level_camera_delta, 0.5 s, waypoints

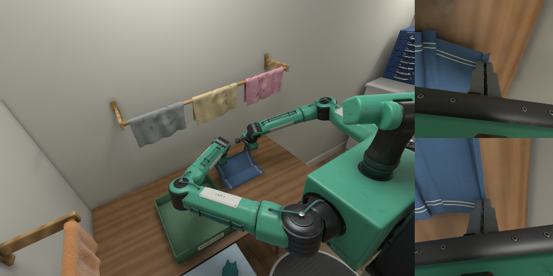R 132 858 990, -19 92 35, -43 -40 81, 2. L -52 860 898, -18 92 36, -43 -40 81, 2. Base. Camera 1730, -8 60 80, 99 13 0

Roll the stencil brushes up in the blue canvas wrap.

R514480475507500503501 L514480474506500503501 B500500500
